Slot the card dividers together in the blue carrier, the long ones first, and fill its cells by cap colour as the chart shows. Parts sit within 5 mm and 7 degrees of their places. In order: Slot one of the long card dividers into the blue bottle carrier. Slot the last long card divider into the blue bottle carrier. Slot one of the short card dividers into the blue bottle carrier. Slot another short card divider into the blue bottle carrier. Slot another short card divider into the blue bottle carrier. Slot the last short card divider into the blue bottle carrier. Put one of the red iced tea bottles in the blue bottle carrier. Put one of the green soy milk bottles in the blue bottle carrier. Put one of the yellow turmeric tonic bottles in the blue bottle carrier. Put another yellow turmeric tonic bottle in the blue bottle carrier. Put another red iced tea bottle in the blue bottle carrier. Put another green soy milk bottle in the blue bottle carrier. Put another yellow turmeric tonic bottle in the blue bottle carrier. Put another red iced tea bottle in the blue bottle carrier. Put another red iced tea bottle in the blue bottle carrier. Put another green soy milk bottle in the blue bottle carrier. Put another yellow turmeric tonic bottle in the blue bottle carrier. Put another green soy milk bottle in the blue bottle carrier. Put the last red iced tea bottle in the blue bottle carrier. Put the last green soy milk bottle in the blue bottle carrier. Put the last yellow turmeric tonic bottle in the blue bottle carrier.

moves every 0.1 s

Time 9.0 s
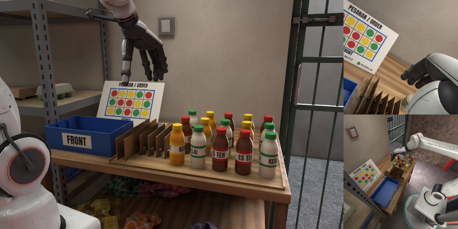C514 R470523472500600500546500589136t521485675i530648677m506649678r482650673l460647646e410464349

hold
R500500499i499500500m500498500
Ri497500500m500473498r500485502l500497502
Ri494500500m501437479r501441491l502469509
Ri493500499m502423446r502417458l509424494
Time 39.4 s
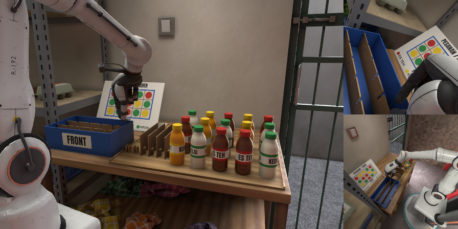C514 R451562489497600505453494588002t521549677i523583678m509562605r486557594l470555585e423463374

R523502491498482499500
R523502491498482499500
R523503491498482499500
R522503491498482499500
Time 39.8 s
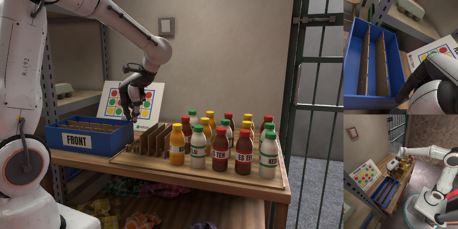C514 R460563486498600503431496572002t521549677i523583678m509562605r486557594l470555585e431465382

R523503492498481499500
R523503492498481498500
R522503491497482498500
R522503491497482498500
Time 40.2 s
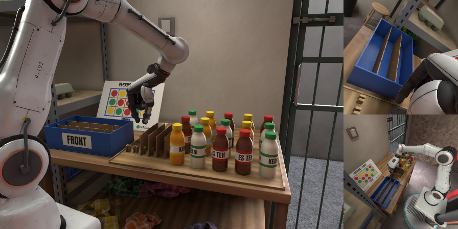C514 R470564482499600502414498551002t521549677i523583678m509562605r486557594l470555585e439469391

R522503491498482499500
R518502493498485499500
R513502494498490499500
R506501496499494499500
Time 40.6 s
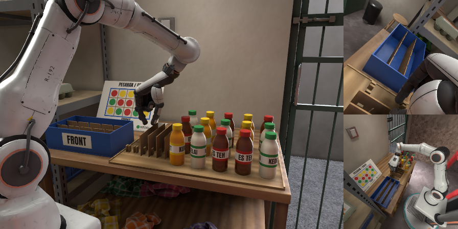C514 R477565480499600501406499533002t521549677i523583678m509562605r486557594l470555585e445473397

R502500498499497499500
hold
hold
hold
hold
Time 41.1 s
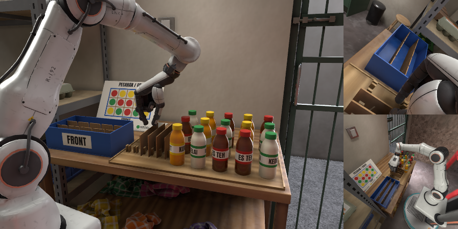C514 R477565480500600500405500532002t521549677i523583678m509562605r486557594l470555585e446474397

hold
R499500498
hold
R499499499
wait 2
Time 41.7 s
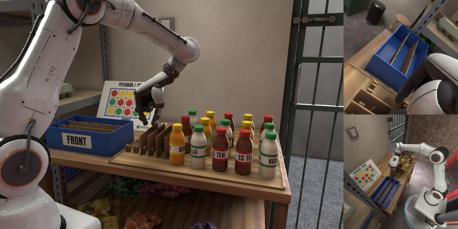C514 R477565479500600500405500532002t521549677i523583678m509562605r486557594l470555585e446474397

R498503499
R497507500
R497511500
R499513499
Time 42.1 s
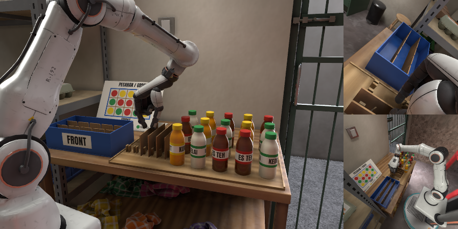C514 R476568480500600500405500532002t521549677i523583678m509562605r486557594l470555585e446474398

R500512498
R500509499
R500504499
hold
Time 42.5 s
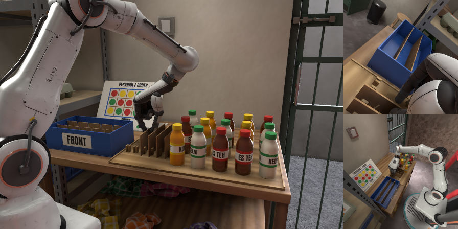C514 R476572480500600500405500532002t521549677i523583678m509562605r486557594l470555585e447475399

R500499499
hold
hold
hold
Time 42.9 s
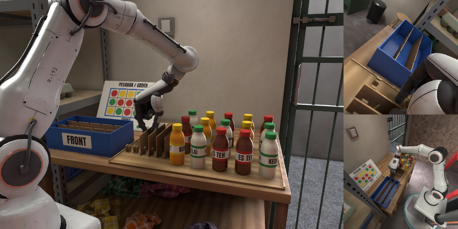C514 R476572480500600500405500532002t521549677i523583678m509562605r486557594l470555585e447475399

hold
R500499499t500505500i500496500
R501499498
R502499498t500505500i500496500
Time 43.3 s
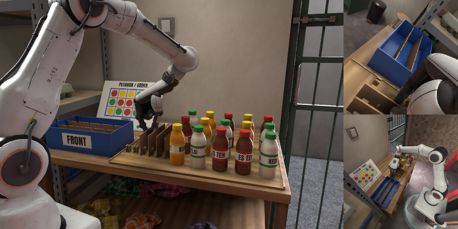C514 R477572480500600500405500532000t521553677i523580678m509562605r486557594l470555585e447475399

R502499498t500505500i500496500
Rt500504500i500496500
Rt500504500i501495500
R500499499t501503499i501496499m500500499l500500499
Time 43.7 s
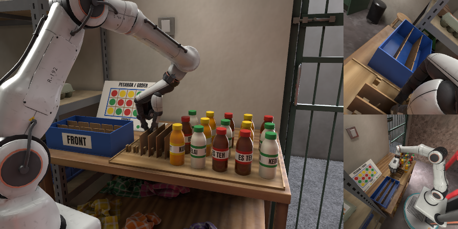C514 R477572479500600500405500532000t521556677i523577679m509562605r486557594l470555585e447475399

Rt501510496i502490496m500500496r499501497l500500497
Rt502516493i503485493m500499495r500500496l501500496
R500498499t501517493i502484493m500500495r500500496l501501496
R500491499t501517494i502484494m500500495r500500496l501501496
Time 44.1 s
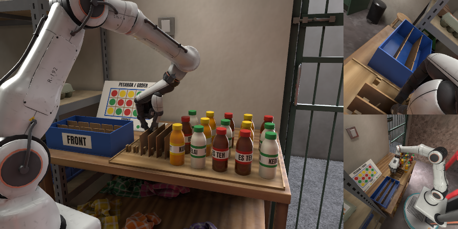C514 R477572479500600500405500532000t522558676i524576678m509561600r486557590l470556581e447475399

R499481499t501516495m500500496r500500496l501501496
R495466500m500500496r500501496
R489456501500501500500m500500496r500501496l500501497
R477456505m500500496r499501496l500501497
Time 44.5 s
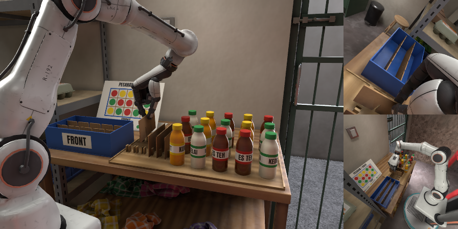C514 R474556480500600501405500533000t521558676i523576678m509562595r487557584l470557576e444472396

R465464507501501501500m500500496r499501496l500501497
R455474510501501501500m500501496l500501497
R451481510501502501500
R449484511502502502500m500501497r500502498l500501499
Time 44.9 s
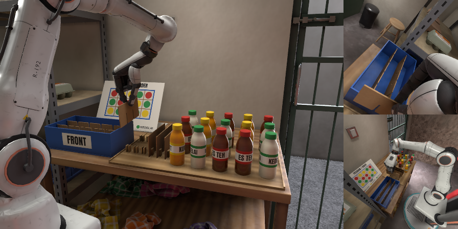C514 R454546485500600502406499535000t521558676i523576678m509563590r486558581l469559573e435468391

R449484511502502502500
R450486511502502502500
R448489511502502502500r499502499
R448495511503502502500
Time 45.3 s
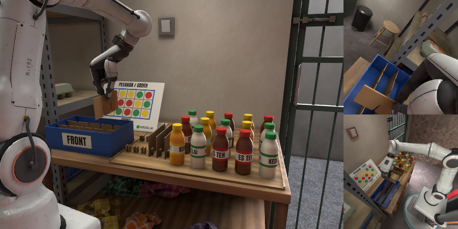C514 R432540491498600504407497537000t521558676i523576678m509564589r486560580l469559572e427466386

R448501511503502502500
R449506511503502502500
R448510511503502502500
R450511511503502503500
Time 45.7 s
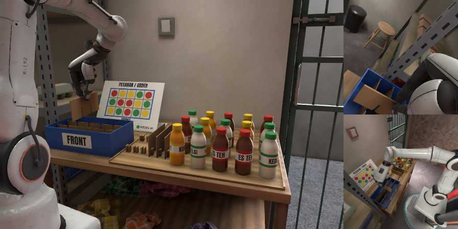C514 R409544496497600506408495540000t521558676i523576678m509564589r485561580l469559572e422465384

R453510510
R465507507502502502500
R478504504
R490502502
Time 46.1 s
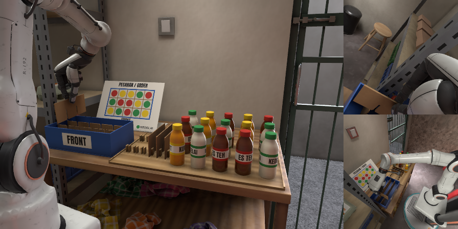C514 R396546500496600507409493542000t521558676i523576678m509564589r485561580l469559572e420465385

R498501500502500501500
hold
hold
R500499499
hold
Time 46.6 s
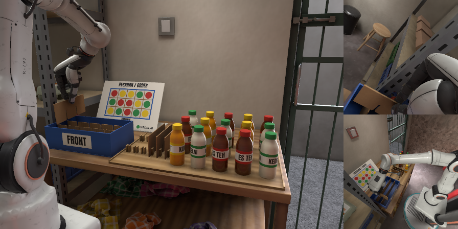C514 R395547500495599509409492541000t521558676i523576678m509564589r485561580l469559572e420465384

R500500499
R501502499499499499500
R501504499499498499500t503516495
R500506499499498499500
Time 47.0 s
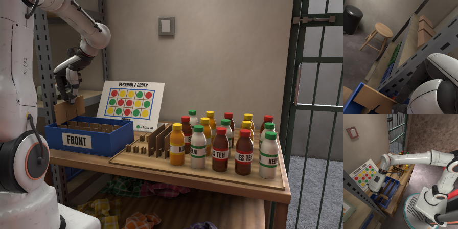C514 R395548500496600508409493540000t521558676i523576678m509564589r485561580l469559572e420465385

R500508498
R500509498
R500509497
R500508498
